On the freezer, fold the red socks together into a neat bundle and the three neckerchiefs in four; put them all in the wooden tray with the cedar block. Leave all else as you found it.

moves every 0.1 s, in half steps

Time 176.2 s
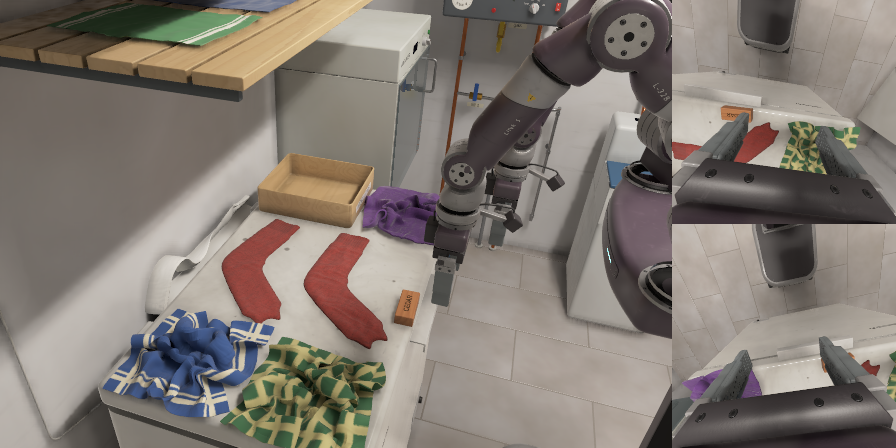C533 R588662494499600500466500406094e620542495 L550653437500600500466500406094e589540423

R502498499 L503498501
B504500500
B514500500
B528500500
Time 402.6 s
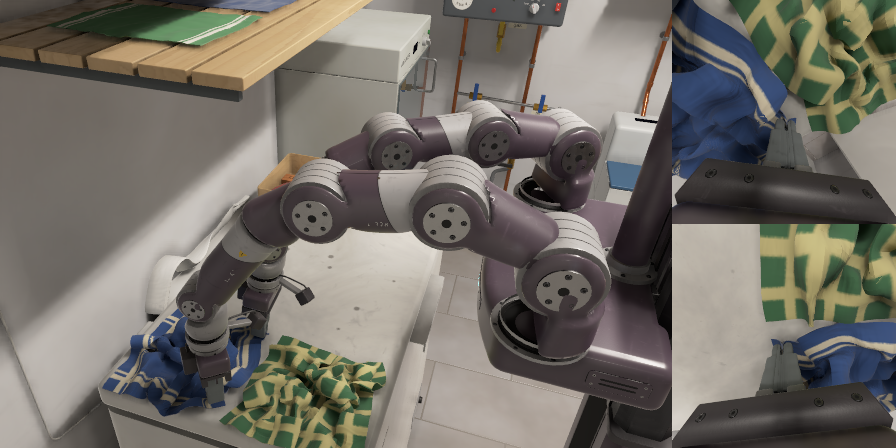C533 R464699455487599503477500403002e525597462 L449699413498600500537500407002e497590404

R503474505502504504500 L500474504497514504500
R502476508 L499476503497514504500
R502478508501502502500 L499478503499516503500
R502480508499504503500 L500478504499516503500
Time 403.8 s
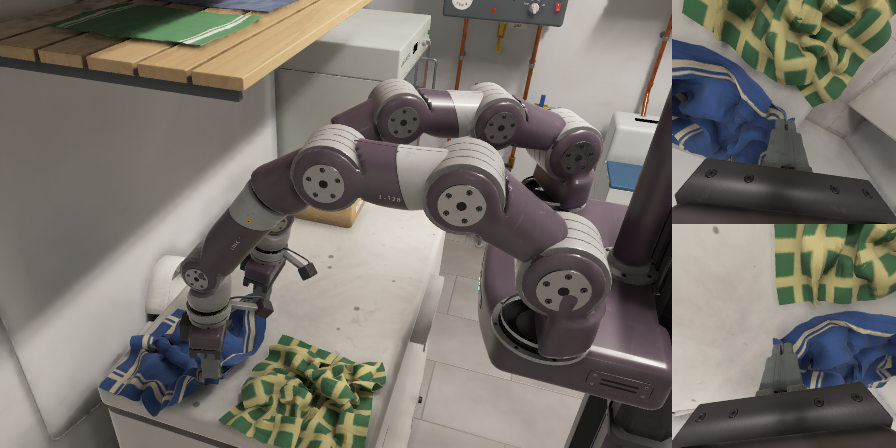C533 R465686460483598505470500405002e527584465 L448686416492600500500500400002e501579405

R505486513 L503488505501516502500
R505490513501502502500 L503488505499516503500
R504490511501504502500 L501490506499514503500
R504492511 L503492505500512500500
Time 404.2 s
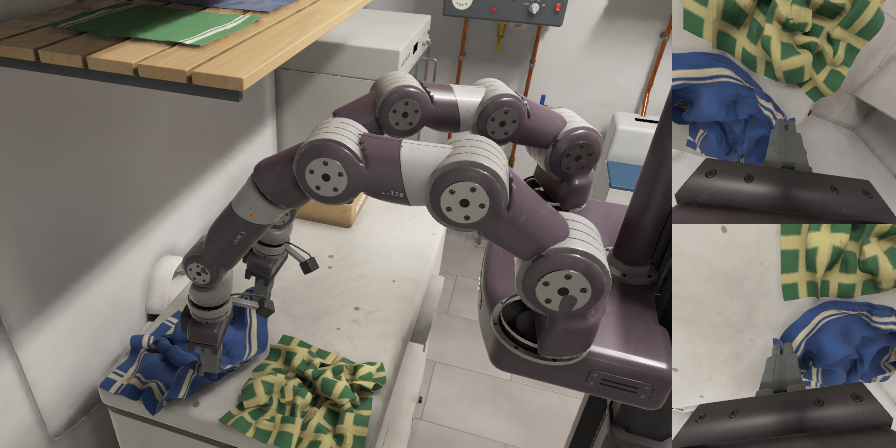C533 R465684463483598506468500405002e528581466 L448684417491600501489500401002e501577405

R506494511500502500500 L503492505500512500500
R506496511501502502500 L503494505501512502500
R504496511501502502500 L503496505501510502500
R504496507 L502498504498506501500
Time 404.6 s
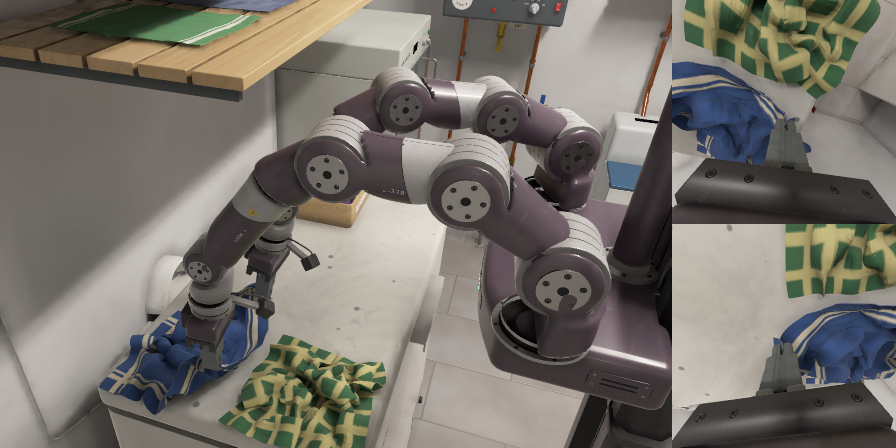C533 R466683465482598507466501406002e528580467 L449684418491600502480501402002e502577405

hold
L503498501
hold
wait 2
L504496500
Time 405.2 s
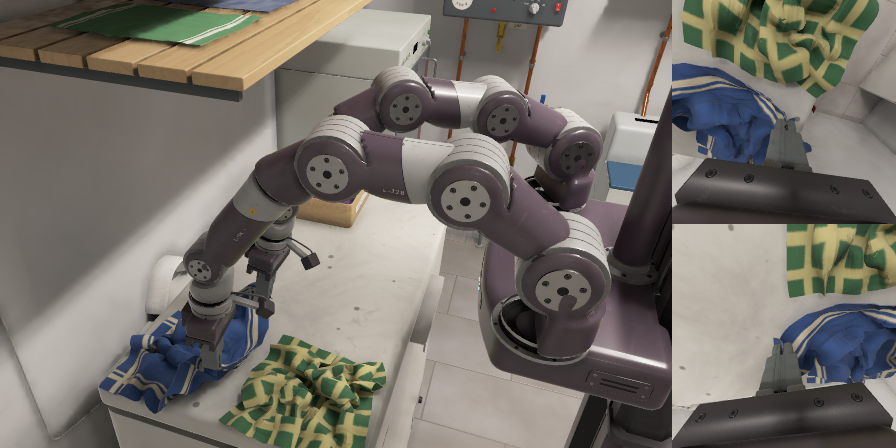C533 R466683465482598507466501406002e528580467 L448684418490600502479500402002e502577405

hold
hold
hold
B500497500
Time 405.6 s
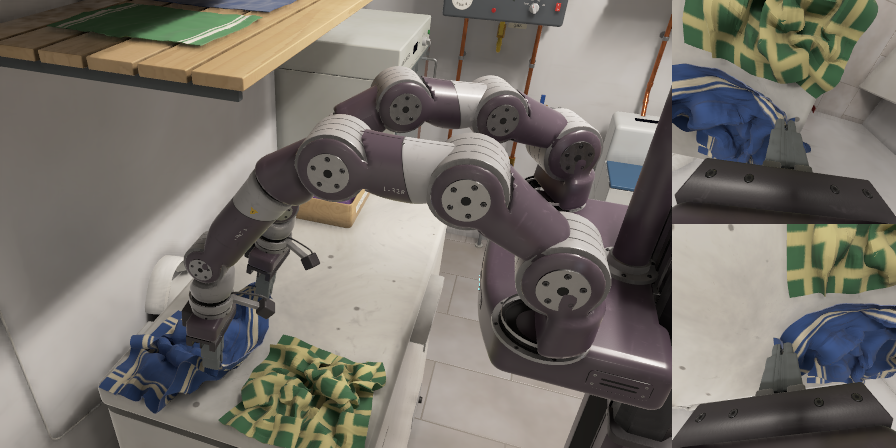C533 R466683465482598507466501406002e528580467 L449684418491600502479500402002e502576405

B500489500
B500478500
B500466500
B500456500
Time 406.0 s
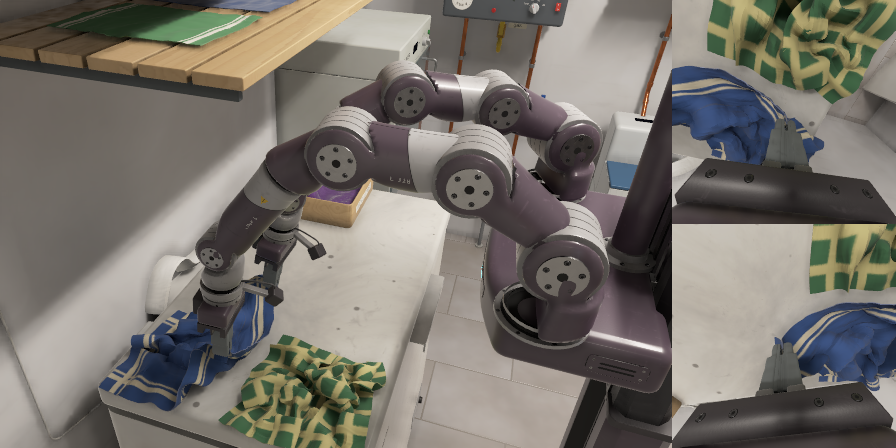C533 R469683476482598507466501406002e531580476 L452684429491600502480500402002e505576414

B500447500
L504498503 B500442500
B500438500
B500437500
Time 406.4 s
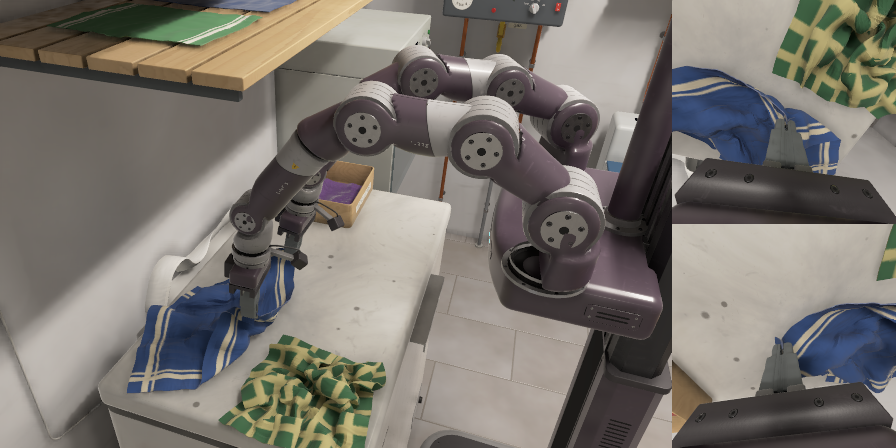C533 R478683501482598507466501406002e539580499 L462684454491600502479500402002e514576438

B500436500
B500439500
B500445500
B500453500
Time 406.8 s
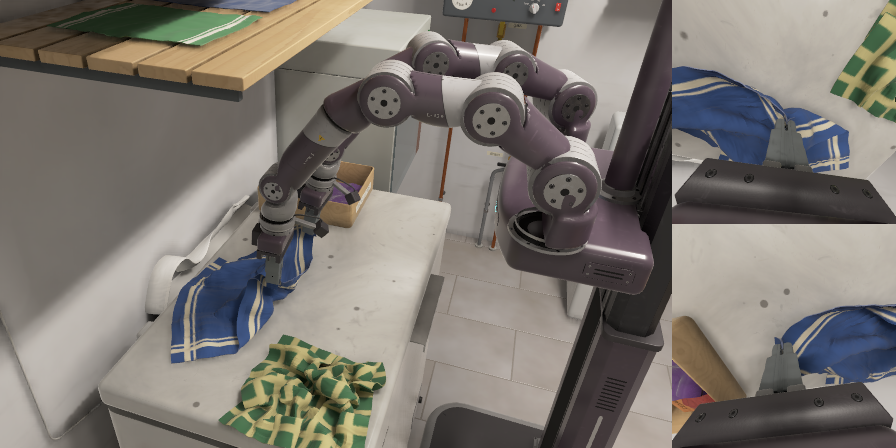C533 R487683526482598507466500406002e548580524 L471683479490600501480499402002e523576463

B500462500
B500472500
B500483500
hold
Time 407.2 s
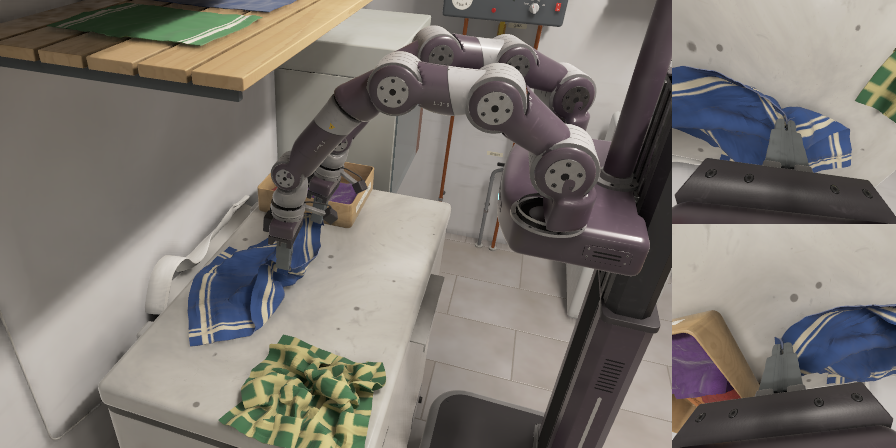C533 R491683536482598507466500406002e553580537 L474683489490600501480499402002e527576475

hold
hold
hold
hold
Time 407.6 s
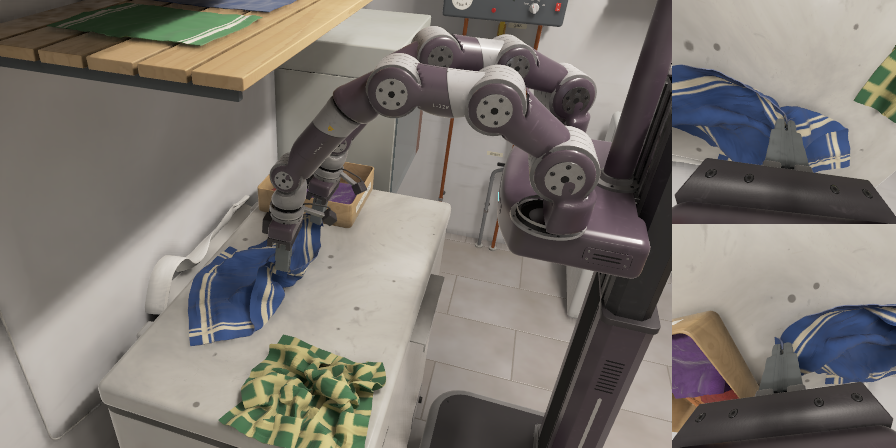C533 R491683535482598507466501406002e553580537 L474684487491600502480500402002e527576475

hold
hold
hold
hold
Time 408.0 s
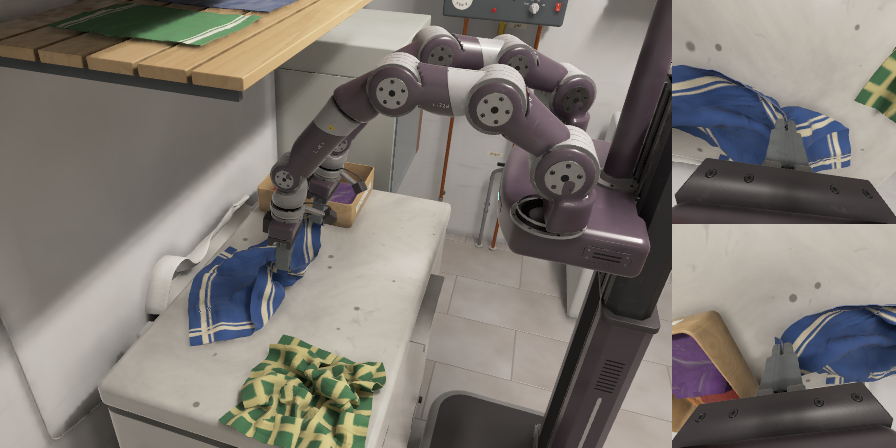C533 R491683535482598507466501406002e553580537 L474684488490600502480500402002e527576475

hold
hold
R505498502 L505496502
R522492502 L520492498501502502500
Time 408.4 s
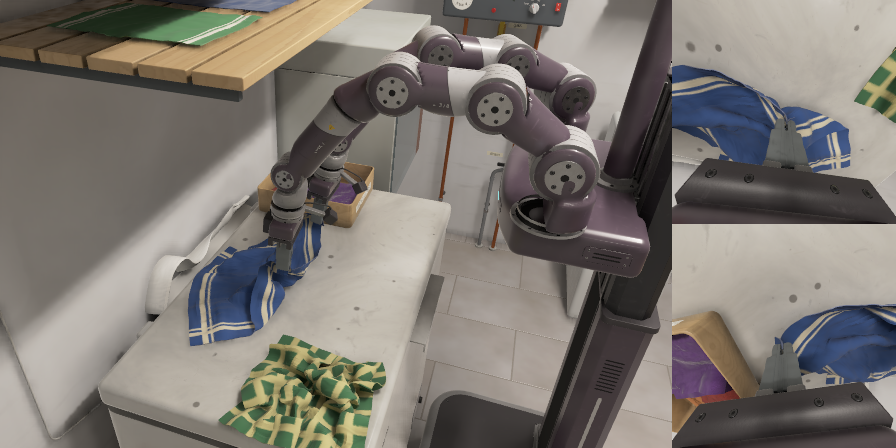C533 R491683535482598507466501406002e553580537 L475683488490600502479500402002e527576475

R539486501499500498500 L536486494500504504500
R548482501 L545482491500506504500
R551480501498500496500 L546478493502506504500
R552478503498502496500 L546476493502506504500
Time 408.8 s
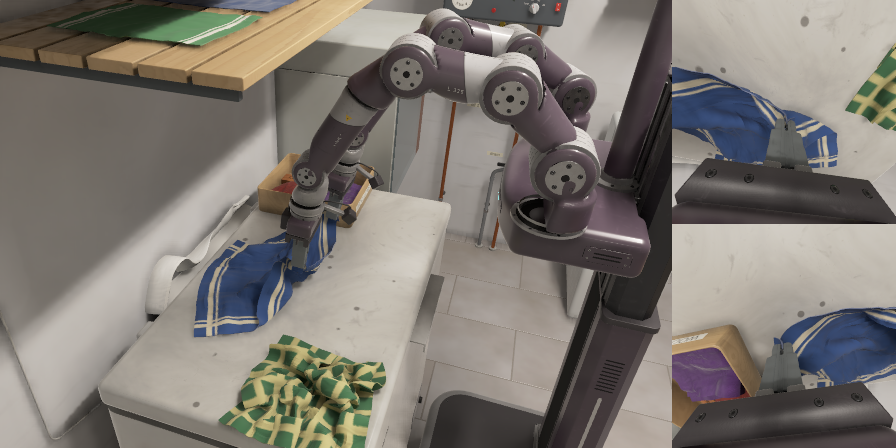C533 R502679535483598506466500406002e557571537 L484680486487599503475500403002e532568474

R554476502498502496500 L548474492500506504500
R553470500 L550470491500506504500
R553466500500500500500 L549466489502506504500
R553460500502500504500 L549460489502506504500
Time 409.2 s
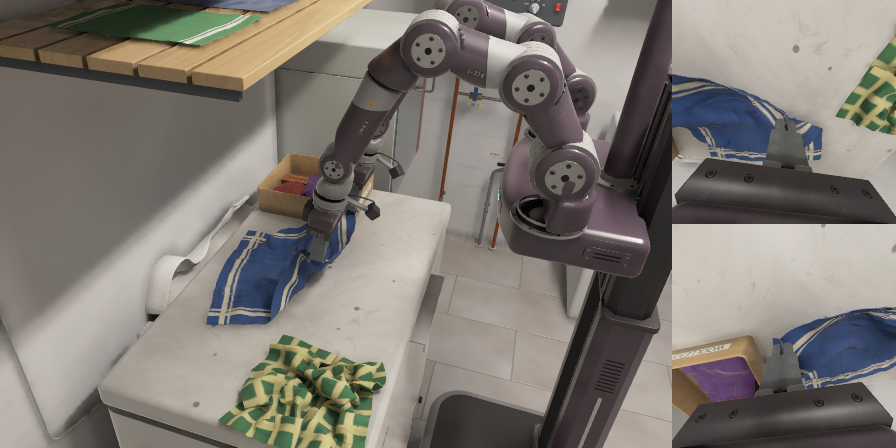C533 R513673535483598505466499406002e563561537 L494673484483598505471500404002e539558472

R552454499503500505500 L549454489501506506500
R552448499503500505500 L546448488501506506500
R550446500503502505500 L546446488502504504500
R546444500503500505500 L544444492502504504500
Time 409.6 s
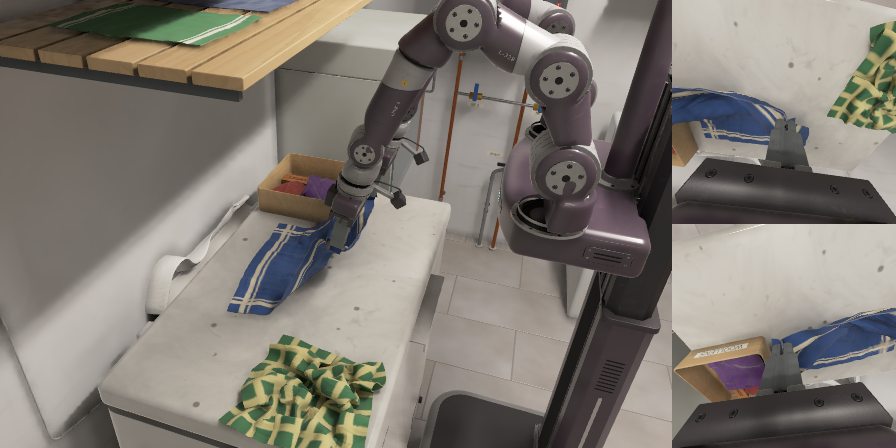C533 R523662535478597507466500406002e573549537 L504662481479597507467500405002e550547469

R543442499503500505500 L542442493501504506500
R543440499503502505500 L540440494501504506500
R541438500503500505500 L538438495503502505500
R538436499503500505500 L537434498503500505500
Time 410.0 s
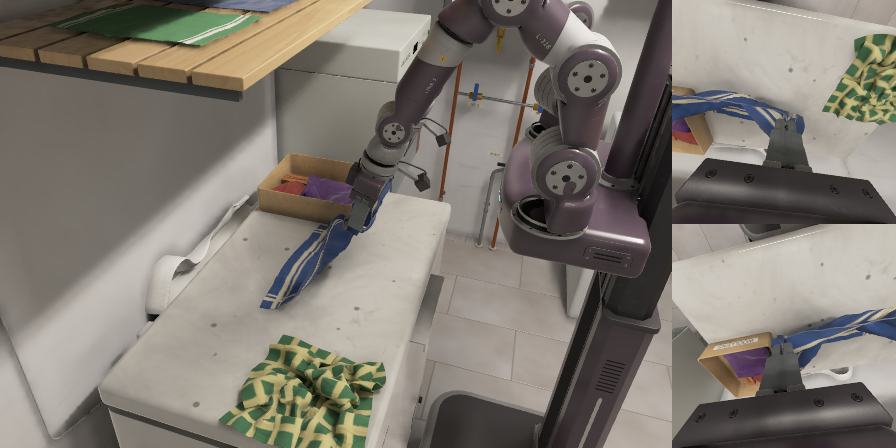C533 R532648534474596509466500406002e587538537 L512649480474596510466500406002e564537465

R537434500503500505500 L536432499503500505500
R534434499503500505500 L533434498503500505500
R531434499503500505500 L530434497501500506500
R527434499503502505500 L528434496501500506500
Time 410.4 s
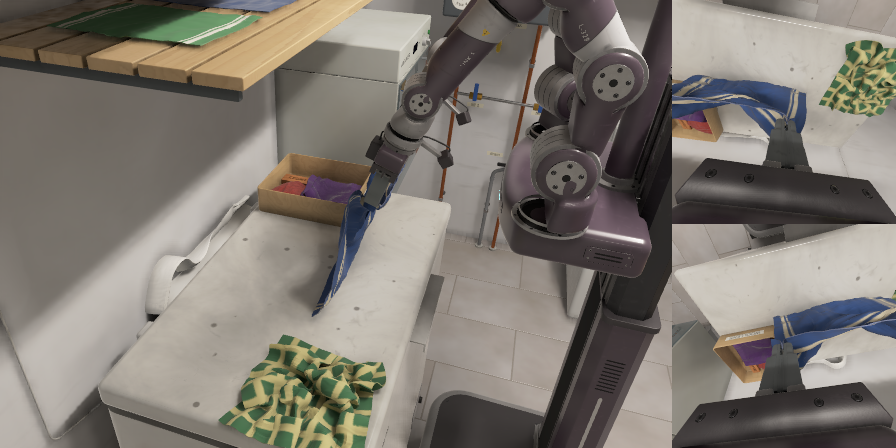C533 R540634534469594511466500406002e602530539 L519634479469594511466500406002e581530461

R527434499503502505500 L526434497503500505500
R524438498503500505500 L523438496503500505500
R522440499503500505500 L520438496501500506500
R520440498501500506500 L519440497501500506500
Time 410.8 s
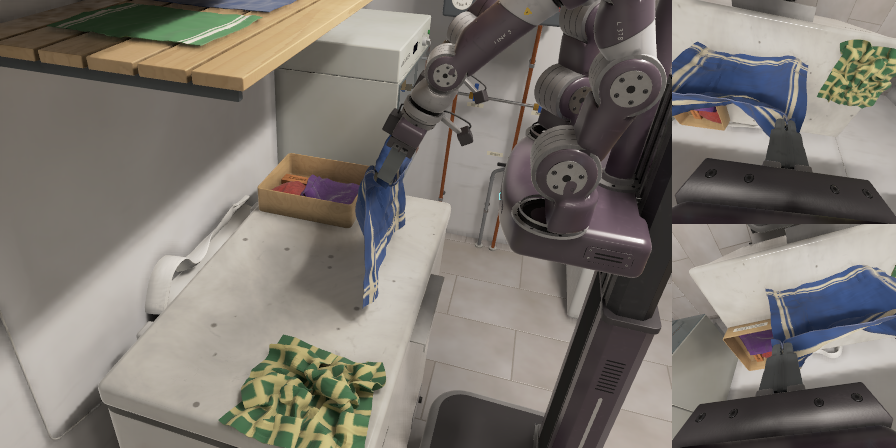C533 R545620534465593513466500406002e616525542 L525621478464592513466500406002e597526456

R516444500502500508500 L517444498503500505500
R513448499503500505500 L512446498503500505500
R513450499503500505500e536488512 L512450498500500504500e524498494
R511452499503500505500 L510454497500500504500e540498489
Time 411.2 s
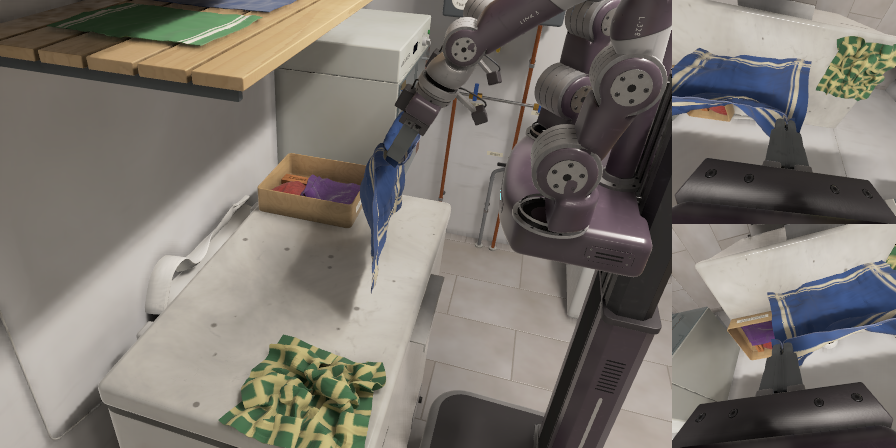C533 R548609533460590514466500406002e627523545 L528609477460591514466500406002e608524453

R509460500502500504500 L510460497503500505500
R506478499 L506476499
hold
R498500501
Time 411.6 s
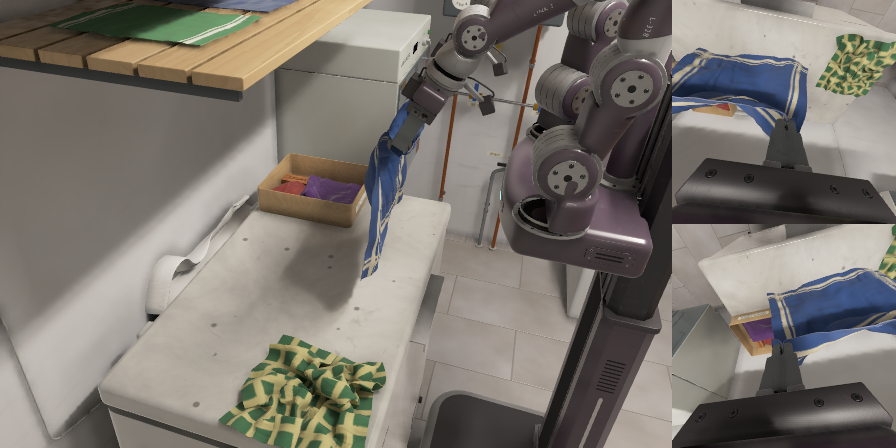C533 R549605533459590515466500406002e631523546 L529605477459590515466500406002e613524452

hold
hold
L500498500
hold
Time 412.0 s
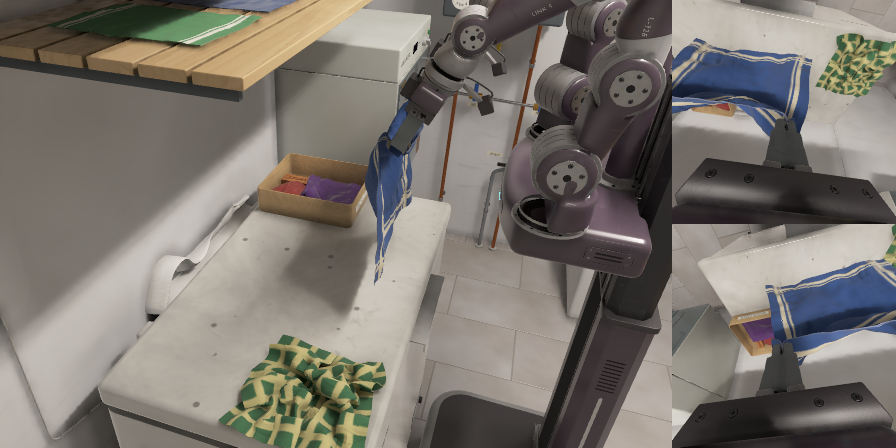C533 R549605533459590515466500406002e631523546 L529605477459590515466500406002e613524452

hold
hold
hold
hold
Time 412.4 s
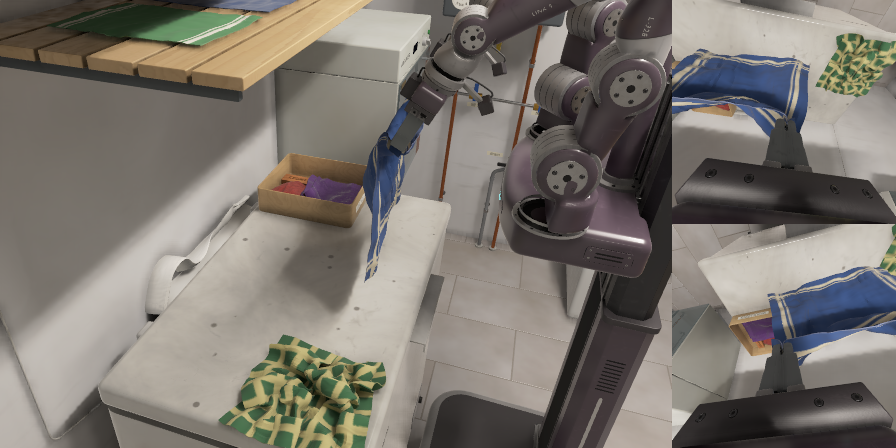C533 R549605533459590515466500406002e631523546 L529605477459590515466500406002e613524452

hold
hold
hold
hold
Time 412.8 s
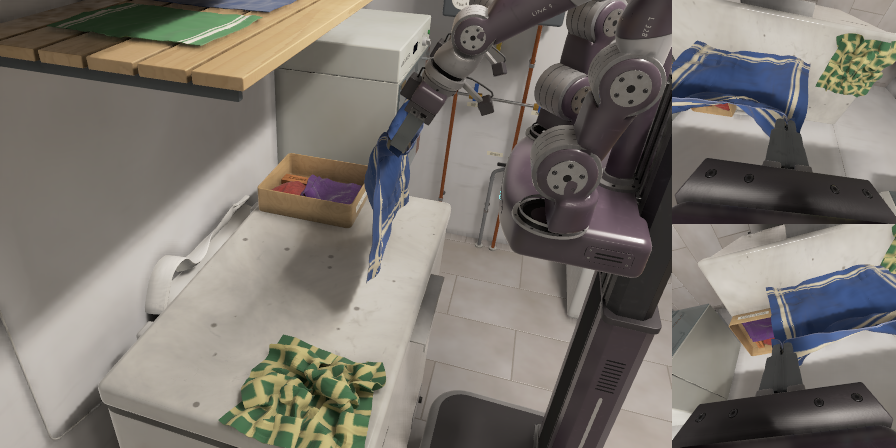C533 R549605533459590515466500406002e631523546 L529605477459590515466500406002e613524452

hold
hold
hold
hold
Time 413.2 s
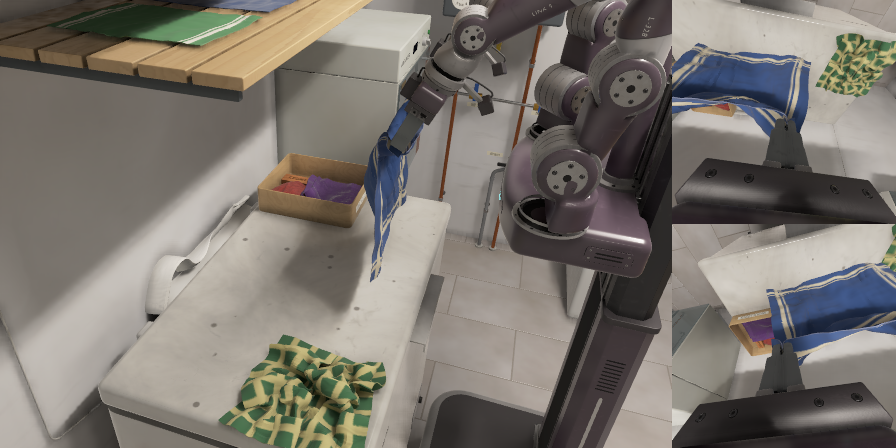C533 R549605533459590515466500406002e631523546 L529605477459590515466500406002e613524452

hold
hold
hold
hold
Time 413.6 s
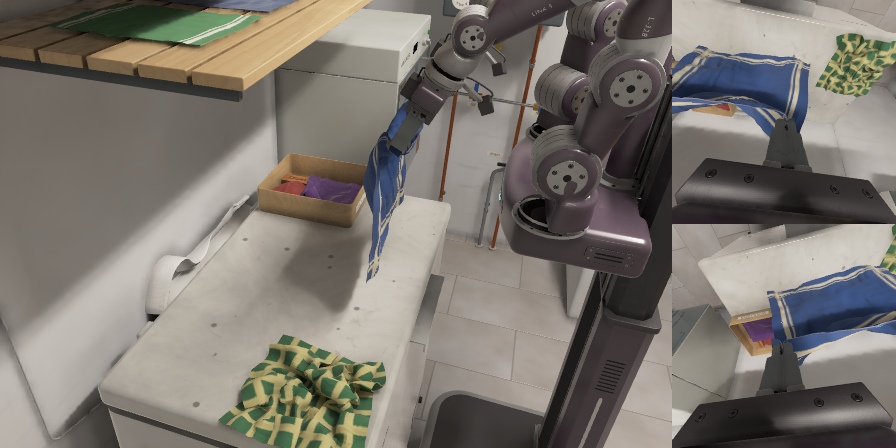C533 R549605533459590515466500406002e631523546 L529605477459590515466500406002e613524452

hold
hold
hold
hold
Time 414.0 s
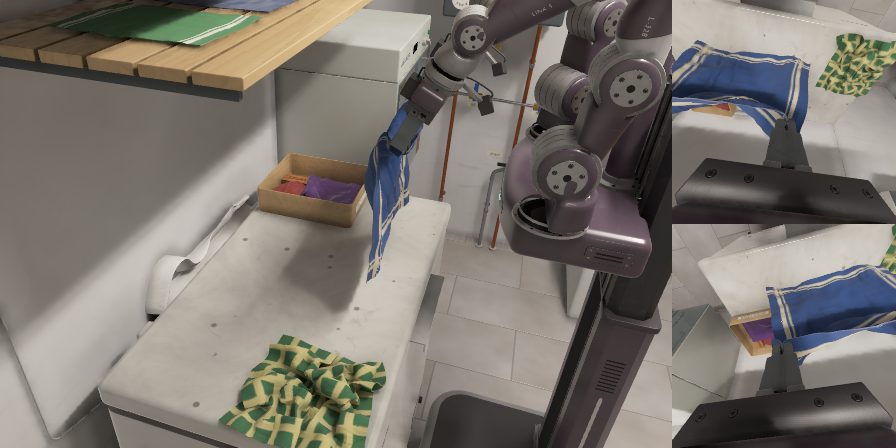C533 R549605533459590515466500406002e631523546 L529605477459590515466500406002e613524452

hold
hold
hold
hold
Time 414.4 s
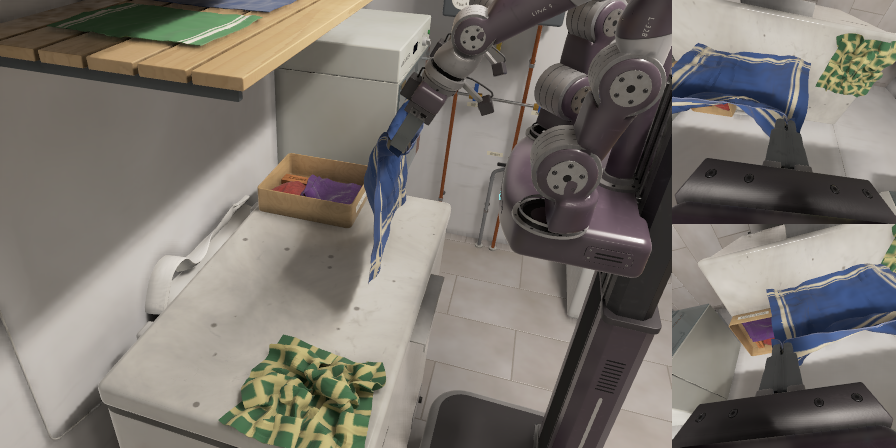C533 R549605533459590515466500406002e631523546 L529605477459590515466500406002e613524452

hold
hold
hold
R504502500499500498500 L504502500498500496500
R510506497497500495500 L510506497497500495500
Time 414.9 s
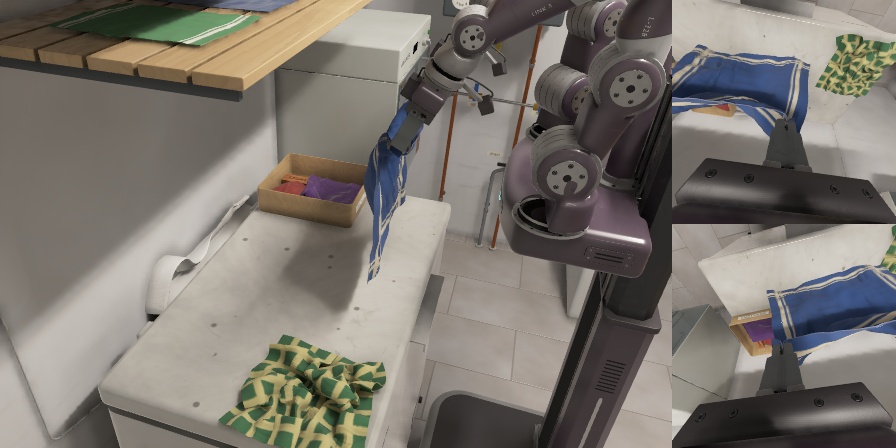C533 R550605533460590515466500406002e631523546 L529605476460590515466500406002e613524452

R512508498498502492500 L511508496498502492500
R514512497497502490500 L513510495497502490500
R516514496496500489500 L514514492494500489500
R516516496496500489500 L515516494496500489500
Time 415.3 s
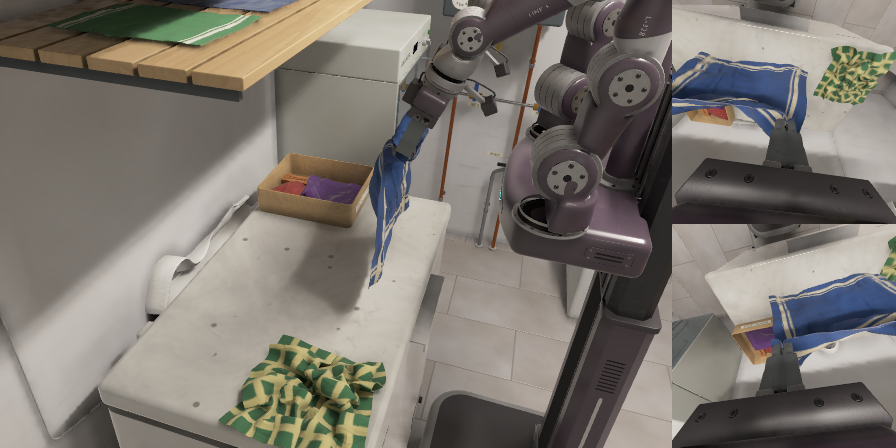C533 R553608532466593513466500406002e630523546 L532608475466593512466500406002e612524452

R516518496494500489500 L515518494496500489500
R518520495494500489500 L517520493496500489500
R519522497497500490500 L517522493496500489500
R519522497497500490500 L517522493496500489500
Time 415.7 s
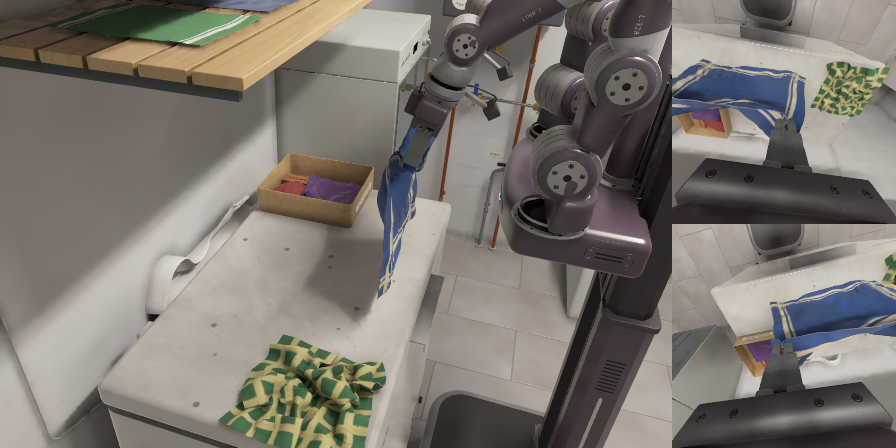C533 R556613531474596509466500406002e628523545 L535613474474596510466500406002e609524453

R516524496496500489500 L515524494494500489500
R514526497496500489500 L515524494494500489500
R512524498497500490500 L513522495497500490500
R512518498498500492500 L511520496498500492500
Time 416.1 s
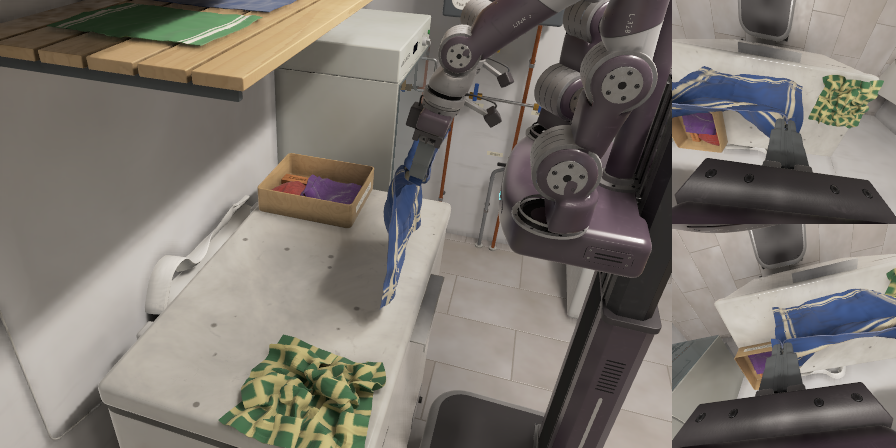C533 R559618530482598507466500406002e625524544 L538618472482598506466500406002e604523454

R508510498 L508512498
hold
hold
hold
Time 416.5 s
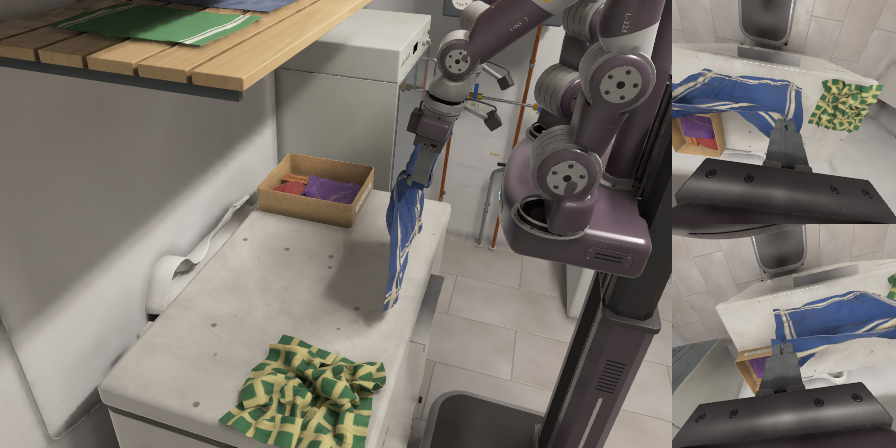C533 R560620530483598506466500406002e624524544 L539620472484599506466500406002e603523455

hold
hold
L498500501
R498500501
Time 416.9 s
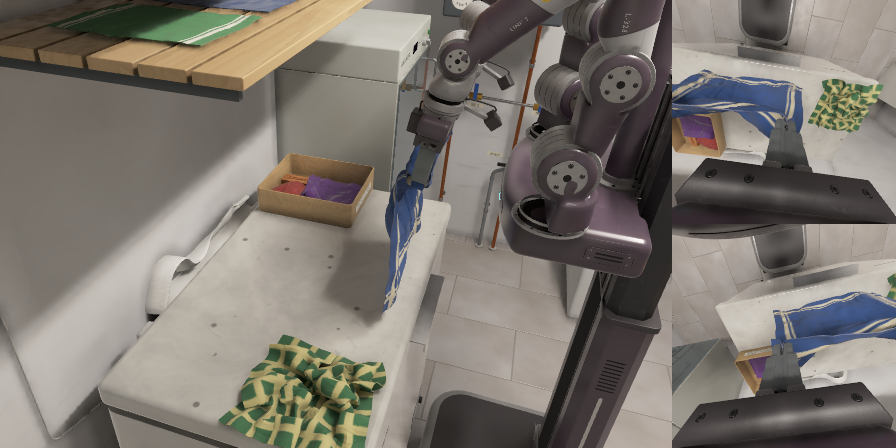C533 R560620530483598506466500406002e624524544 L539620472484599506466500406002e603523455

L498500501
hold
hold
hold
hold
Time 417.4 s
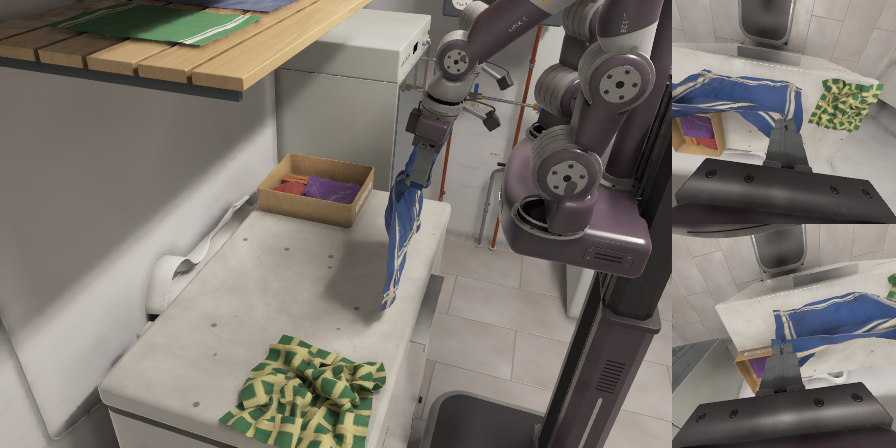C533 R560620530483598506466500406002e624524544 L539620472484599506466500406002e603523455

R508500498498502496500 L508500498499500498500
R514502497497502495500 L514500497497500495500
R516504496496500493500 L516502496498502492500
R515504494497500490500 L516506496498502492500
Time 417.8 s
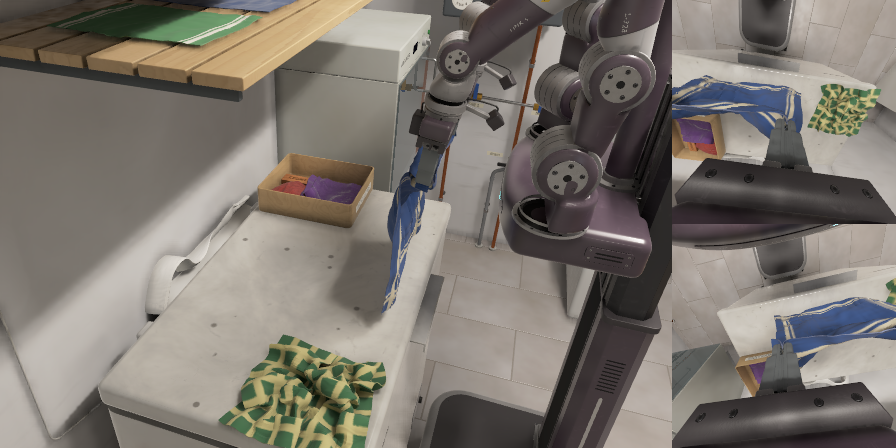C533 R563621529488599504465500406002e624524544 L542620471488599505465500406002e603523455

R511508496497500490500 L513508495497500490500
R510510497497500490500 L510510497497500490500
R506514499496500493500 L506514499496500493500
R503518501497500495500 L503518501497500495500
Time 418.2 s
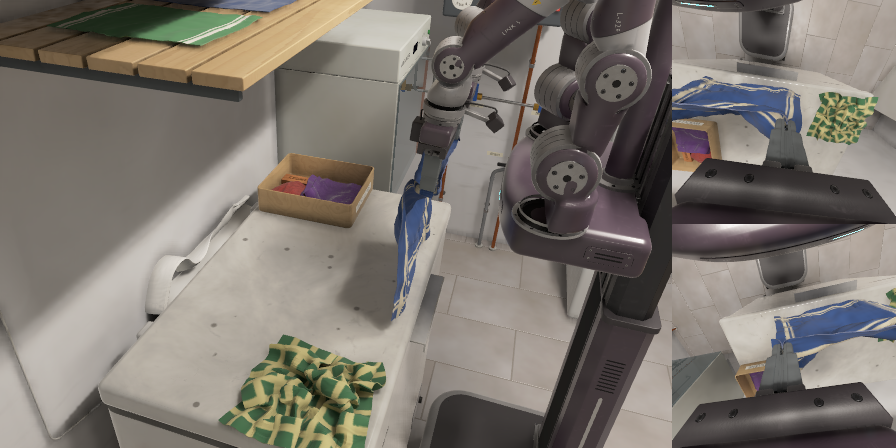C533 R564623528494600502466500406002e621524543 L543624470494600502465500406002e600523456

R501526502 L501526502
R496532502 L496532502
R493532504 L493532504
R489530504 L489528504
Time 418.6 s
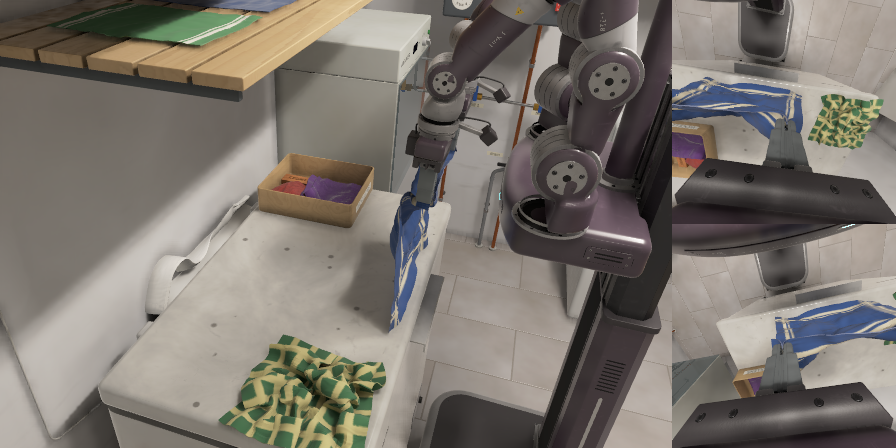C533 R563631529495600502466500406002e615525542 L542631471495600502465500406002e593523457

R481526506 L482526508
R474524510 L474524510
R470524512 L470524512
R468524513 L470524512
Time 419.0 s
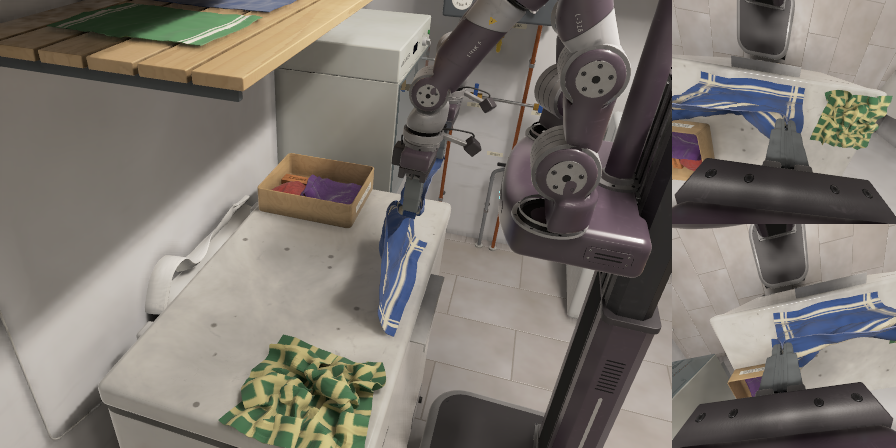C533 R557636531495600501466500406002e607527540 L536636473495600502465500406002e583525460

R470524512 L472524511
R474524510 L472524511
R476524511 L475522512
R474522510 L475522512
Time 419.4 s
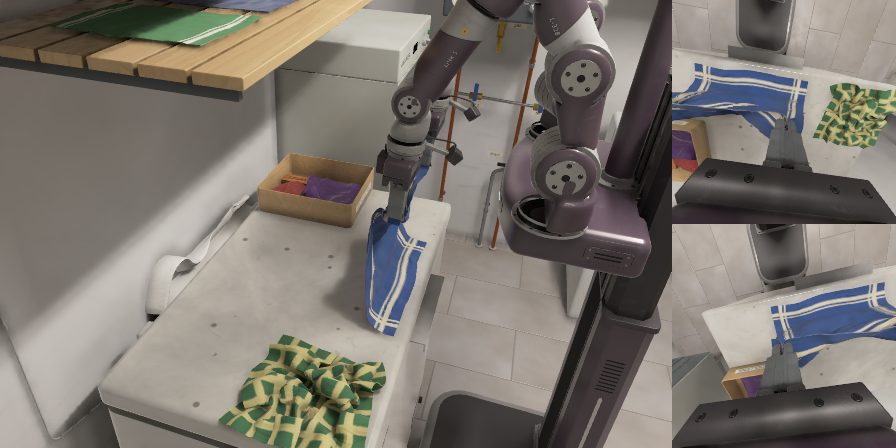C533 R551642533495600501466500406002e598531540 L530642476495600502465500406002e573528463

R474522510501500502500 L474522510501500502500
R474522510 L474522510
R474522510 L475522509501500502500
R476522511502500504500 L475520509
